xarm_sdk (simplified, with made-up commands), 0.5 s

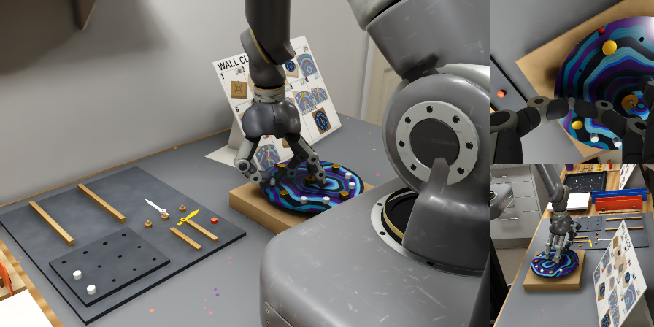R 511 -174 82, -2 -5 -100, -43 -90 6, 5, tips 0 -16 158, 30 97 175, 0 12 160, -30 96 176. Base. Camera -107 379 529, 71 -55 -44, -62 -79 -1
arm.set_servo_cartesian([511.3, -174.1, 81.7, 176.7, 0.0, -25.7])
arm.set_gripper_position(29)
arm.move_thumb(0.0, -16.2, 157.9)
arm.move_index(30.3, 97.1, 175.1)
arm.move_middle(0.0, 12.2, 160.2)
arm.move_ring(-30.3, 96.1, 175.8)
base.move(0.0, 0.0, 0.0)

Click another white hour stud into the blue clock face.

arm.set_servo_cartesian([511.9, -173.7, 71.7, 175.1, -0.2, -25.7])
arm.set_gripper_position(0)
arm.move_thumb(0.0, -10.2, 154.9)
arm.move_index(30.3, 94.2, 175.8)
arm.move_middle(0.0, 5.3, 156.9)
arm.move_ring(-30.3, 94.6, 176.7)
base.move(0.0, -0.1, 0.0)
